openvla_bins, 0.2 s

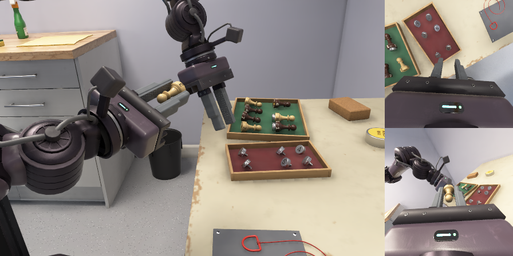R -30 -56 486, 61 -42 67, 75 59 -31, 26. L 63 -14 616, 37 92 11, -61 32 -72, 29. Camera 350, -5 -90 -43

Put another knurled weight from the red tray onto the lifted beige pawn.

128 128 128 90 159 80 0 138 138 141 131 72 105 66
